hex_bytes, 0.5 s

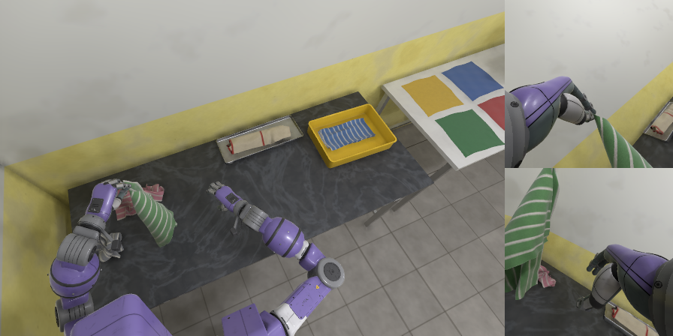R -149 1009 420, -50 82 27, -51 -53 67, 60, tips 15 9 124, 21 84 125, 4 84 125, -13 85 122. L -394 776 360, 13 74 66, -6 67 -74, 0, tips 14 -46 124, 21 -53 126, 4 -45 125, -12 -47 121. Base. Camera 1308, 0 87 49, 100 0 0

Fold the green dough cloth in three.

8147C581B86A8DD7855F480080080080080080080080080080080080086D87C7997CE9BFA20FFF800800800800800800800800800800800800800800800
